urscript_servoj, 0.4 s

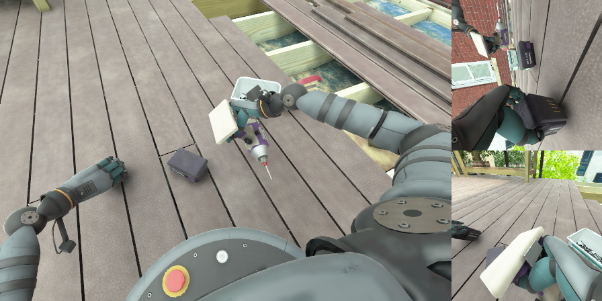R joints 37 66 -50 99 86 -39 27, 467 -197 174, -8 56 -82, 100 6 -6, 20, tips 22 18 125, 21 58 123, 5 48 111, -12 53 114, -32 59 112. L joints 12 30 -13 86 77 -45 -118, 528 179 99, 80 -2 -61, 1 100 -1, 67, tips 24 -7 125, 21 -87 126, 5 -90 126, -13 -89 122, -28 -85 109. Torso joints 23. Head -25 56. Camera 117 -28 652, 50 -24 -83, -42 -91 0
servoj([0.6419, 1.1436, -0.8728, 1.7252, 1.5074, -0.6802, 0.4756]) # right
rq_move(201) # right
set_thumb([0.022, 0.018, 0.125]) # right
set_index([0.021, 0.058, 0.123]) # right
set_middle([0.005, 0.048, 0.111]) # right
set_ring([-0.012, 0.053, 0.114]) # right
set_little([-0.032, 0.059, 0.112]) # right
servoj([0.2141, 0.5317, -0.2324, 1.5092, 1.3354, -0.7935, -2.0643]) # left
rq_move(78) # left
set_thumb([0.024, -0.007, 0.125]) # left
set_index([0.021, -0.087, 0.126]) # left
set_middle([0.005, -0.090, 0.126]) # left
set_ring([-0.013, -0.089, 0.122]) # left
set_little([-0.028, -0.085, 0.109]) # left
set_torso([0.023])
set_head([-0.4375, 0.9776])

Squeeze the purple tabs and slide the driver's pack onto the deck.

servoj([0.6573, 1.1362, -0.8649, 1.7082, 1.5202, -0.7303, 0.4374]) # right
rq_move(241) # right
set_thumb([0.020, 0.030, 0.124]) # right
set_index([0.021, 0.052, 0.122]) # right
set_middle([0.005, 0.041, 0.106]) # right
set_ring([-0.011, 0.049, 0.111]) # right
set_little([-0.024, 0.049, 0.108]) # right
servoj([0.2097, 0.5188, -0.2334, 1.4811, 1.3543, -0.7802, -2.1076]) # left
rq_move(118) # left
set_thumb([0.019, -0.039, 0.120]) # left
set_index([0.021, -0.070, 0.125]) # left
set_middle([0.005, -0.079, 0.125]) # left
set_ring([-0.013, -0.084, 0.122]) # left
set_head([-0.4387, 0.9776])
